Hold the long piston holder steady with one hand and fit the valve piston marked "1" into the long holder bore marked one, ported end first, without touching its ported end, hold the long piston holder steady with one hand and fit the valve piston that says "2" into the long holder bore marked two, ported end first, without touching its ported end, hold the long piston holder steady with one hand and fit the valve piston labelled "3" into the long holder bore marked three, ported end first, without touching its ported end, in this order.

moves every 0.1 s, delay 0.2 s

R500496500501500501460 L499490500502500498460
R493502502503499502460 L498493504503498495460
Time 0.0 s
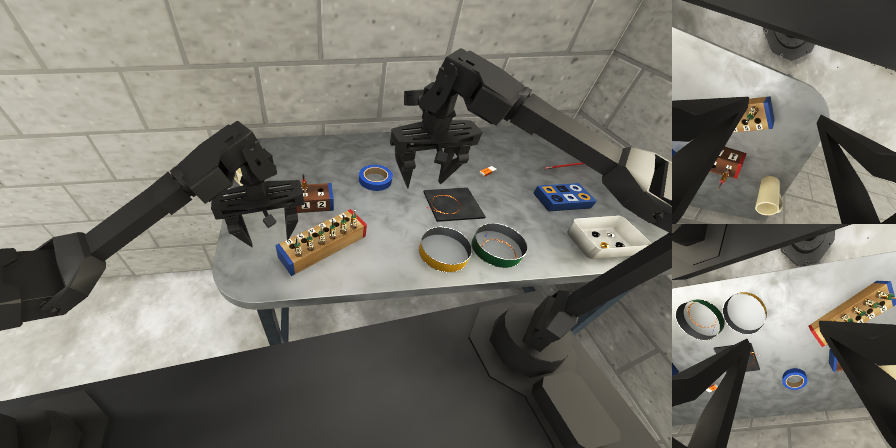C546 R542596370501600499402501479066 L466615349499600499402498479066

R481512507505497502476 L495497510506496491468
R467524511508494503500 L491503519508492487500
R456533515511491503500 L488509526510489484500
R451537516513490504500 L487517531511488482500
R448537517514490505500 L489524532511488482500
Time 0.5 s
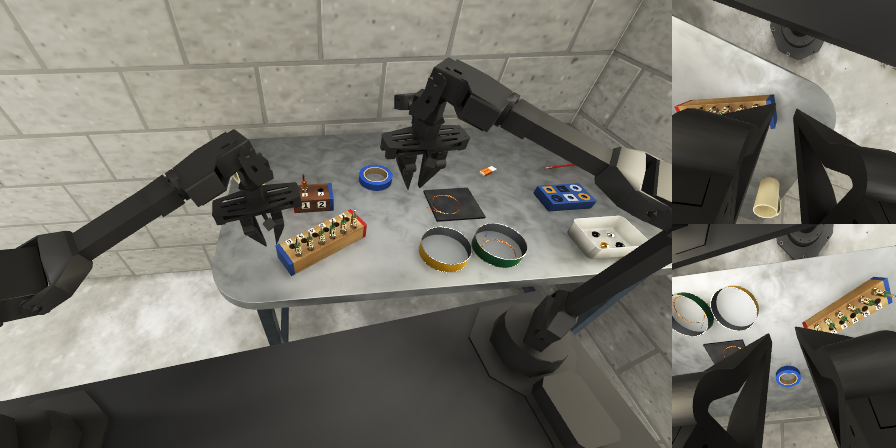C546 R534602373499600506403500474024 L464621354507600504404507474019

R449537517514490505500 L492525531511488481500
R449536518514490505500 L493525530511487481500
R450536518514489505500 L493524530511487481500
R450536519514489506500 L492522531511487481500
R452530518513490506500 L493523529509489484500
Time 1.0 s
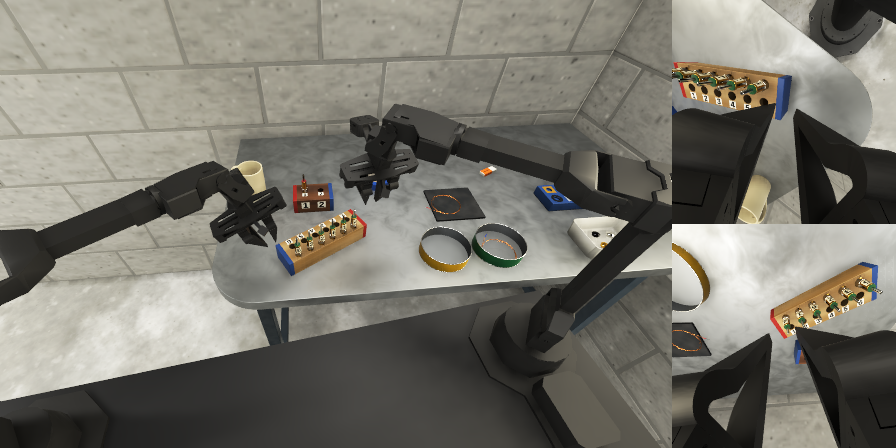C546 R514617380491597523408500461024 L461637366526595518414531460019

R457521516512492506500 L494523524507491487500
R468511512509495505500 L496518516504494491500
R479501508506497504500 L498512509
hold
R493492503
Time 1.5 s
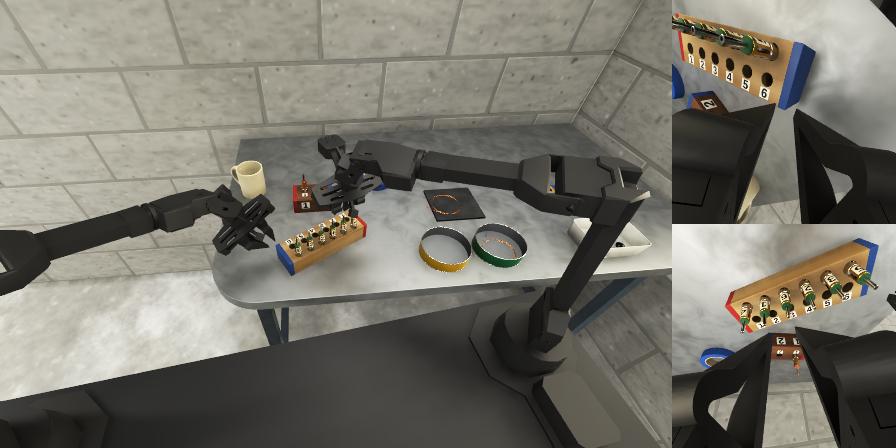C546 R500628385483593534412502452024 L458648375537589528425546453019

hold
R498492503503499503500 L504499503502500499500
R504492504503498504500 L508503507502501498500
R509496507504497504500 L512507509
R513498510505496505500 L515509511
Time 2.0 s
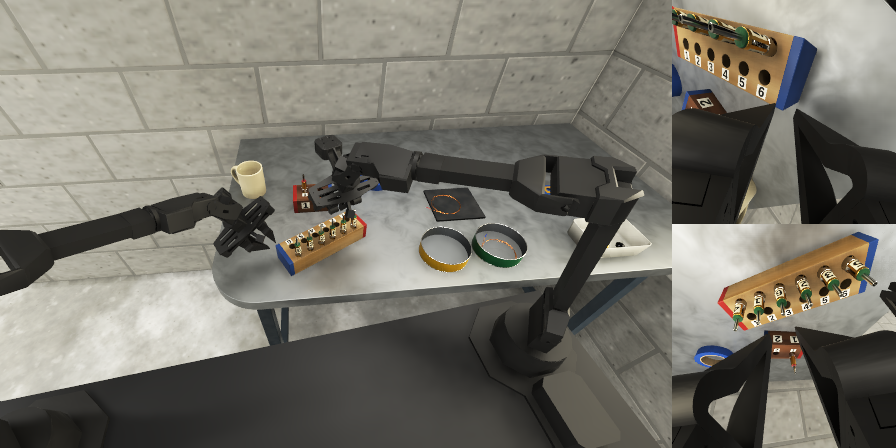C546 R499629386482592535413502451024 L458650375537589528425546453019

R513498513506496506500 L515505512503501497500
R512499513507496506500 L513502509
R510499512506496506500 L509502505502501498500
R508497509506497506500 L505504501500501499500
R506494507 L503505499500501500500
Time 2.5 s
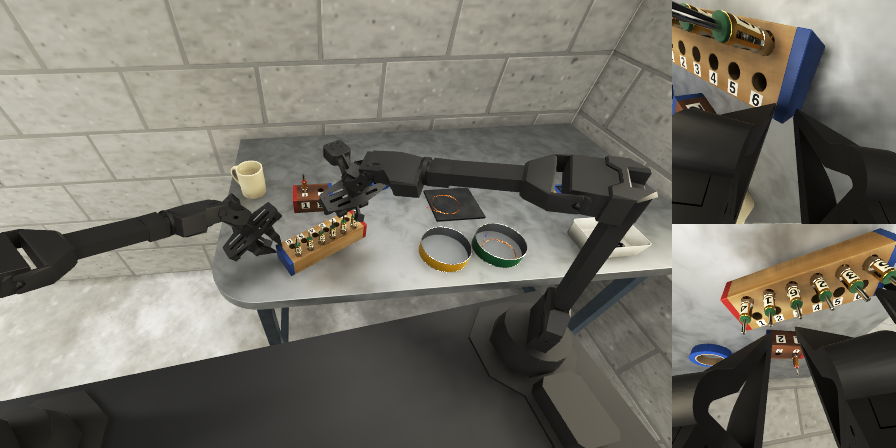C546 R504634389477590538416501446024 L461656377538588527425547454019

R504491505504499504500 L502506499
hold
hold
R500489502 L501506498499500501497
R500502504502500502500 L499508497
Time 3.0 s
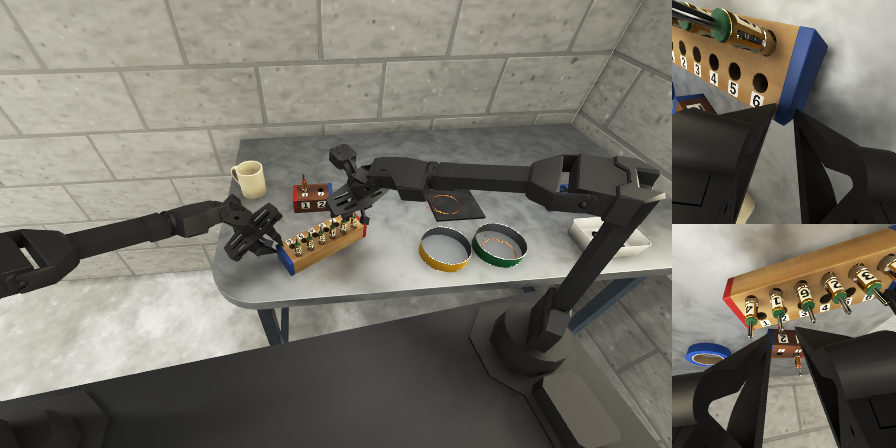C546 R505636391475589539417501445024 L462656378539588528425547454019

R500516507501500501500 L497511495498501502497
R500526508
R500531508 L496511495497501503500
R500525506
R499517505
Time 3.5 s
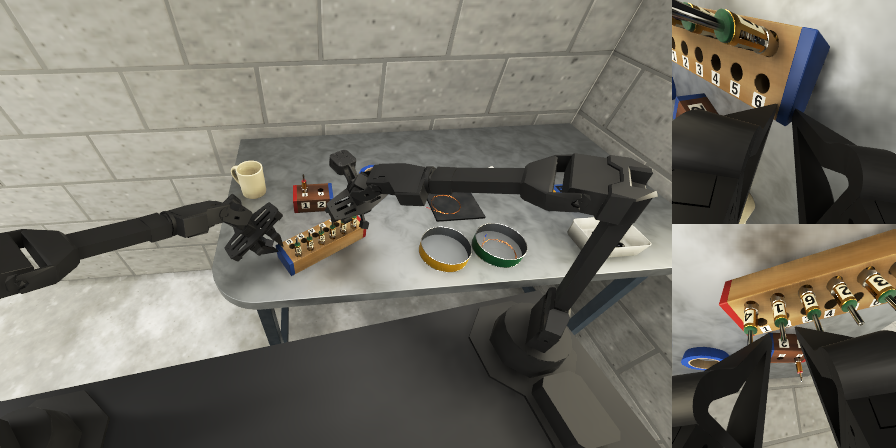C546 R505643392475588540417501445024 L462656378539588528425548454016

R499509504
hold
hold
hold
hold
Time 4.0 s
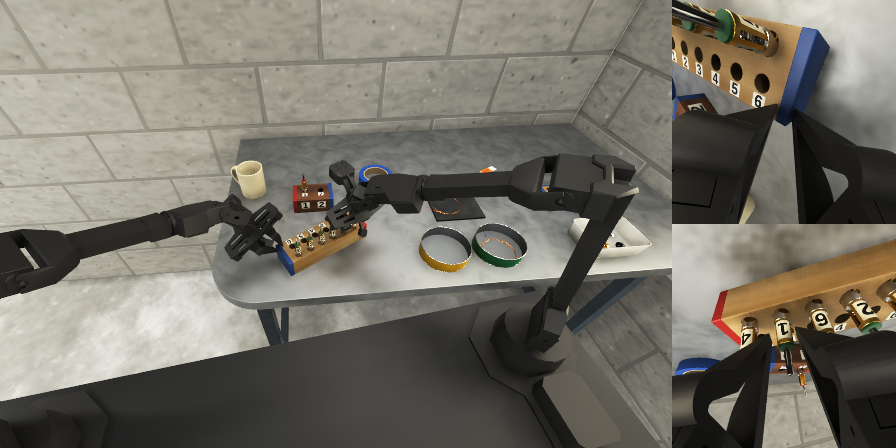C546 R505648393475588540417501445024 L462656378539588528425548454016

hold
R499494502501500501476
R498489502502500502500
R497484502502500503500
R496479502503500504500
R495473501
R495466501
R495460501
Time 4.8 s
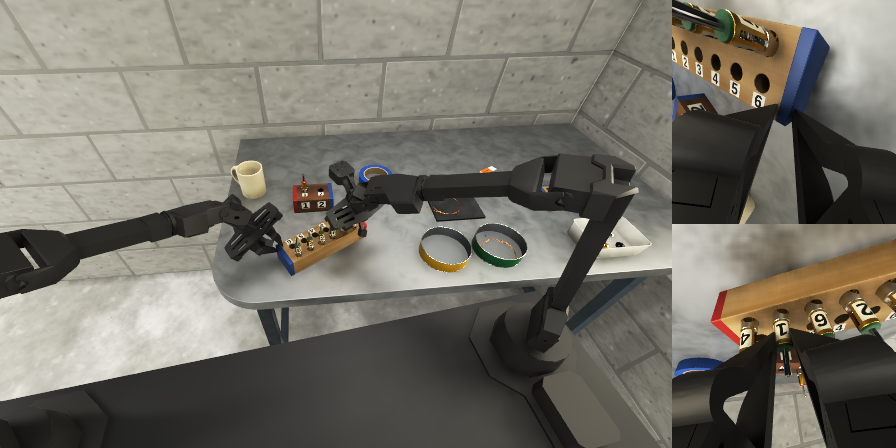C546 R505648393475588540417501444013 L462656378539588528425548454016

R495457501
R495453501
R497451503
R500458509503499506500
R503469517505500508500
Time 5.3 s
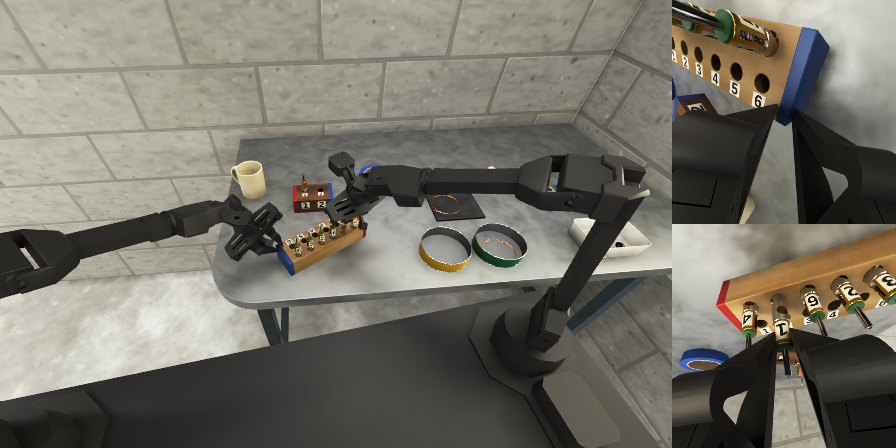C546 R505640393475588540417501445013 L462656378539588528425548454016

R505485526506501509500
R505496530506501509500
R505500527506500507500
R504500522505500506500
R502500515
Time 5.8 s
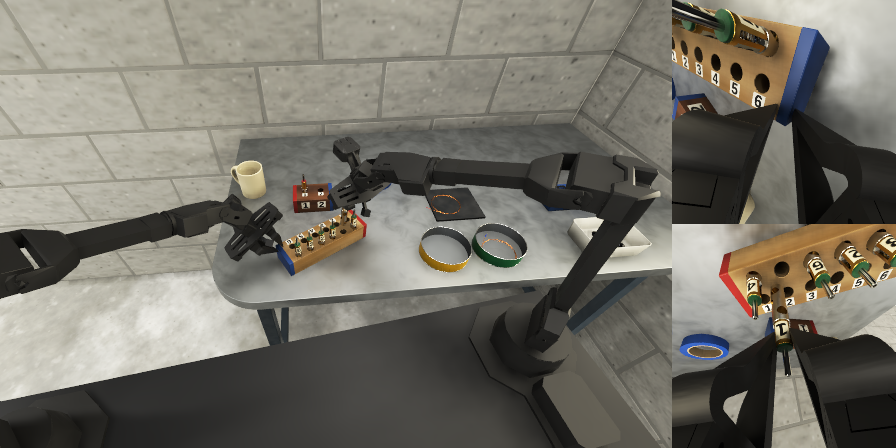C546 R506635400469585543417498444013 L462656378539588528425548454016

hold
hold
hold
hold
hold
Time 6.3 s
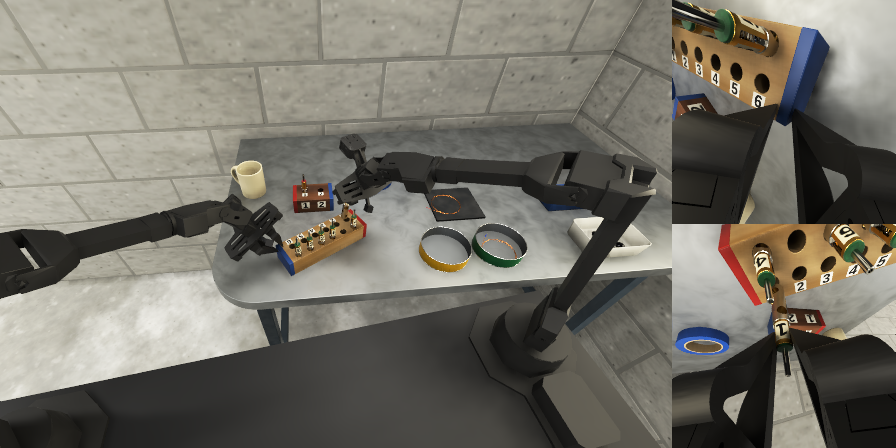C546 R507636404466582546417497444013 L462656378539588528425548454016

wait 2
R502495499
R504493498
R505492497501500500500
R505490498
R505489497500500500500
R505489497
R504494498499500499500
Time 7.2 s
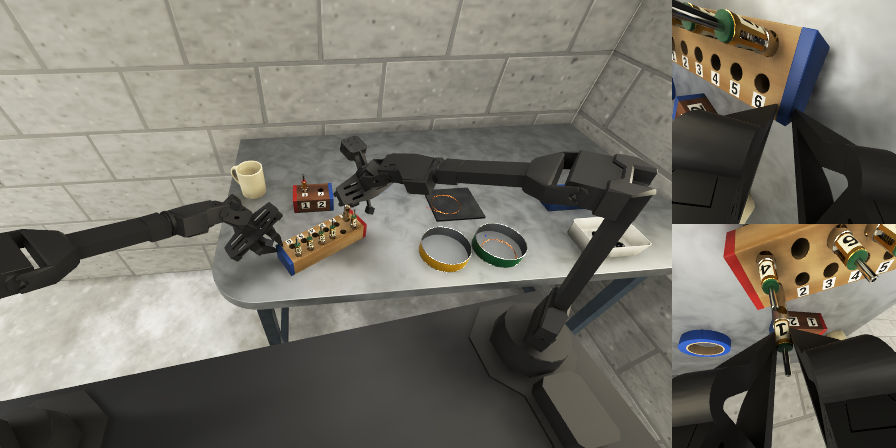C546 R508637403468583545417498444013 L462656378539588528425548454016

R502499499499500499500
R502501500
R500502501500500499500
R500502501
R501501501
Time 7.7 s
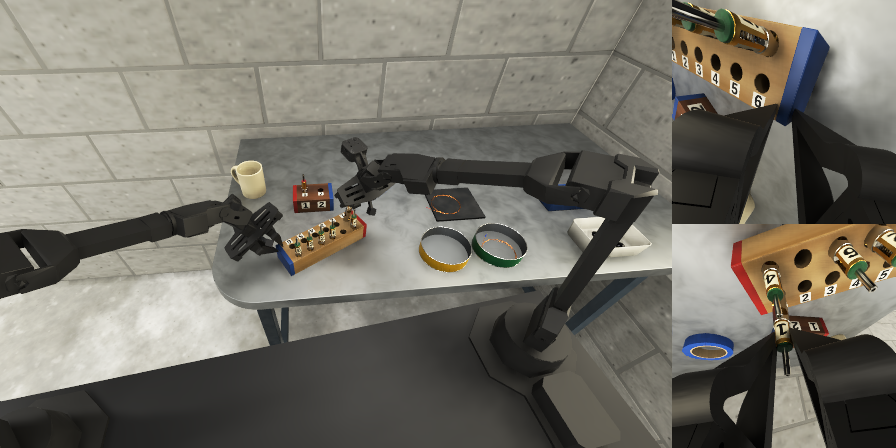C546 R509638402469585543417498445013 L462656378539588528425548454016

hold
R501501501
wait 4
R497500504497500496500
R493500506493500493500
R492504507492499492500 L497511495498501503497
R493510507492500493500
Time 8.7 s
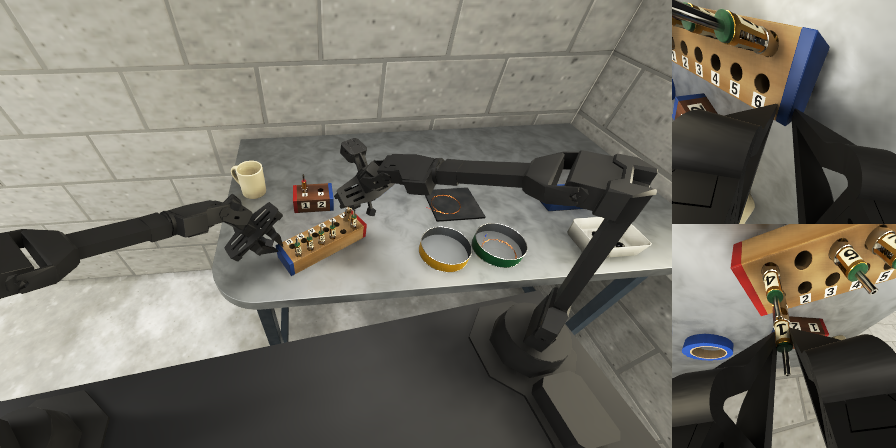C546 R508638402471586542417499444013 L462656378539588528425548454016

R496516505
R499521503498501498500
R500519502500500499500
R501516502
R500509501
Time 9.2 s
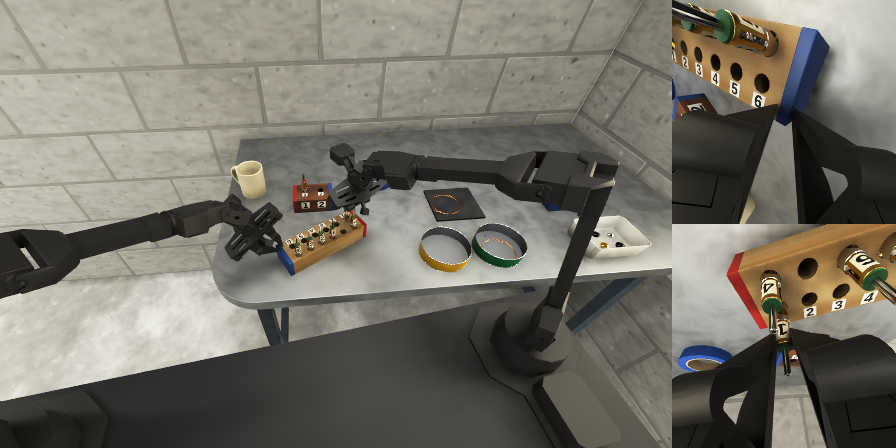C546 R507645404479592534417502444013 L462656378539588528425548454015

R501504501
hold
R501504500
hold
R501504500499500500511
hold
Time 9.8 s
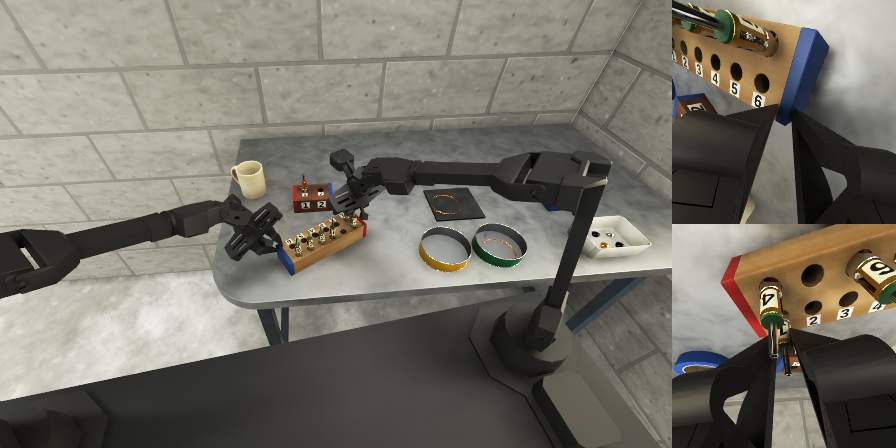C546 R507648404478591535417502444013 L462656378539588528425548454015

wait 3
R498488503502500502500
R496476505504500504500
R496463504
R497449502505500505500
R495439496504500505500
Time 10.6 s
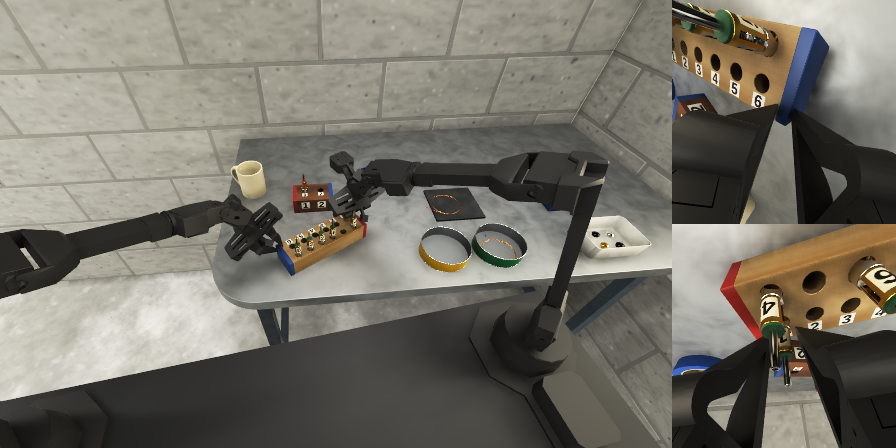C546 R507649403479592534417502444024 L462656378539588528425548454015

R492438488503500504500
R482452477500499502500
R472471467498500499500
R465485460496500498500
R461493457495500498500
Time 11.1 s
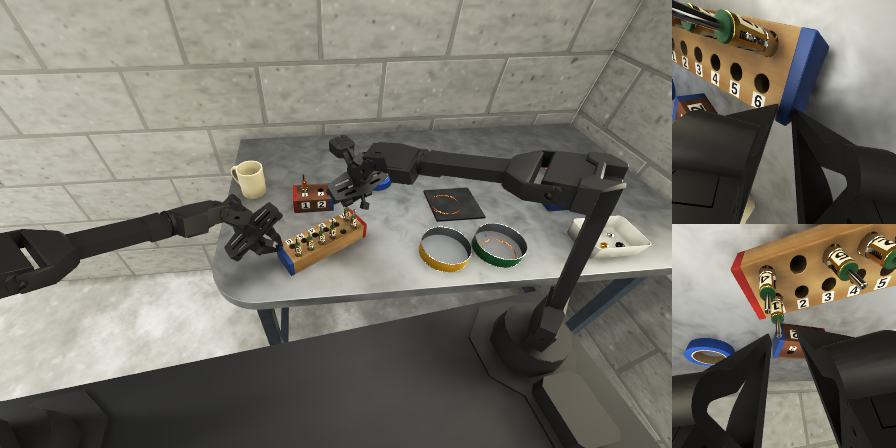C546 R505636400480592534417502444024 L462656378539588528425548454015

R464497461496499498500
R469494468497500499500
R479501479498500500500
R488511490499500500500
R494519500
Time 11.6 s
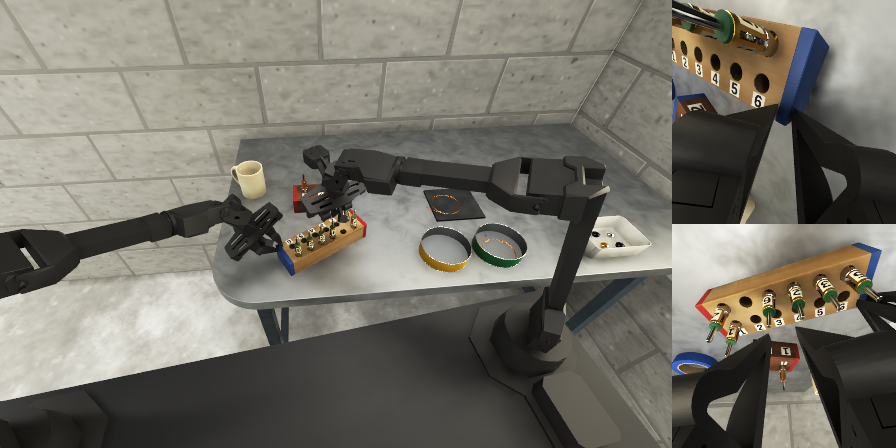C546 R493635384484595528417502445024 L462656378539588528425548454015

R497524504
R499524504
R499518504
R500510504
hold
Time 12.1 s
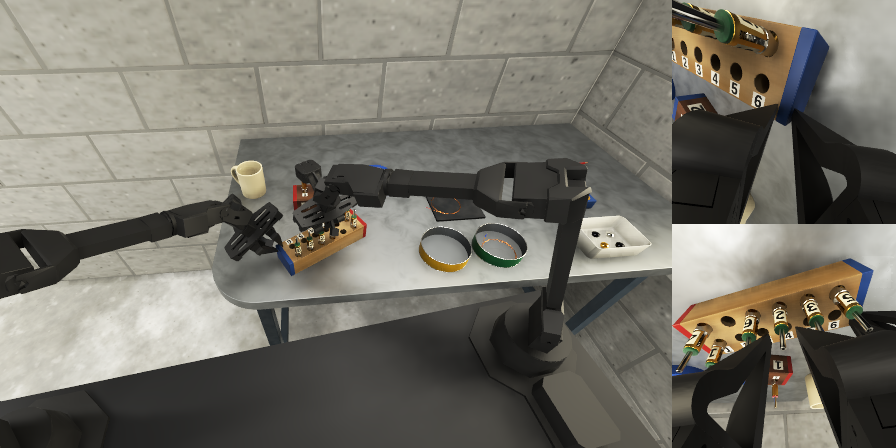C546 R490644383484595526417502444024 L462656378539588528425548454015

R500500503
hold
hold
hold
R499492502501500502476
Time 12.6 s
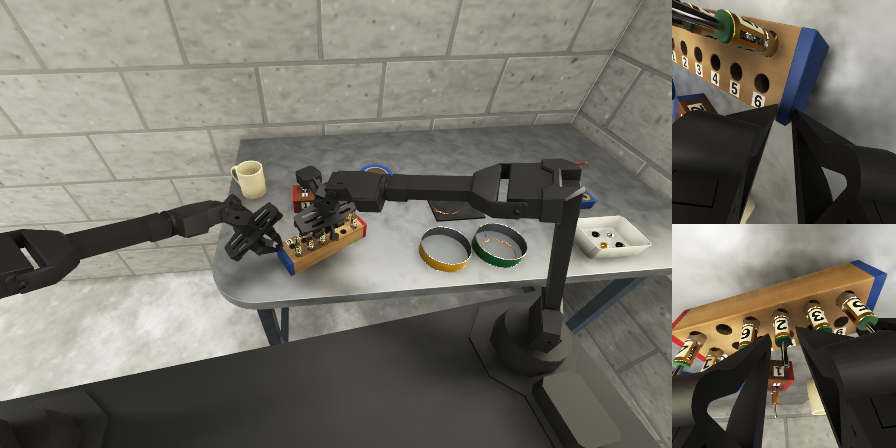C546 R490646383484595527417502444024 L462656378539588528425548454015

R498487502502500503500
R498480502502500504500
R497474502
R497468502502500505500
R497462503
R498457503
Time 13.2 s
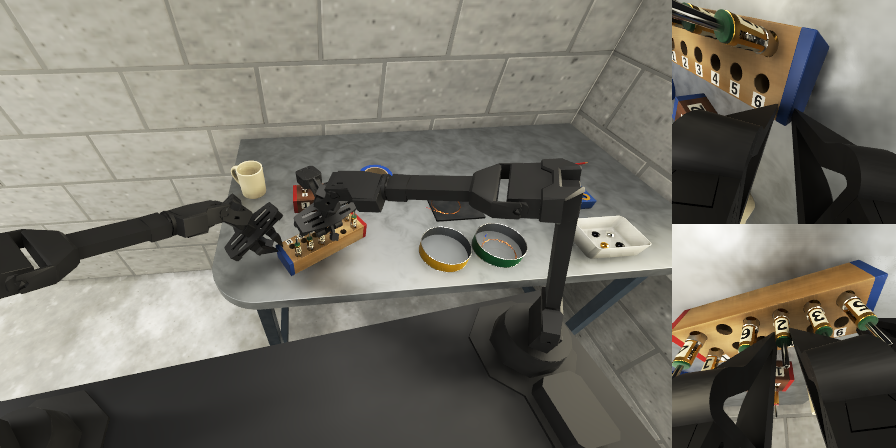C546 R491646383484595526417502444013 L462656378539588528425548454015

R498454502
R498450503
R498448505503500505500
R498455513505500507500
R499465522506500509500
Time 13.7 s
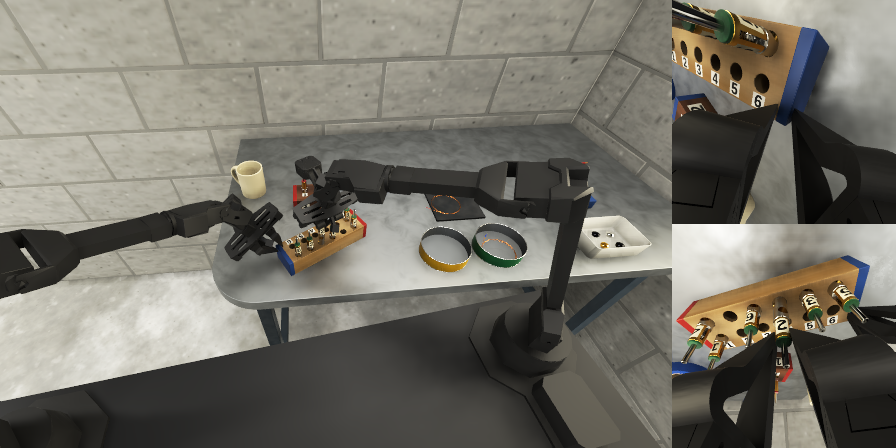C546 R491637383484595526417501444013 L462656378539588528425548454015

R506475529507501510500
R513481532507501510500
R521484530506501509500
R524486527505500508500
R522486523504500507500
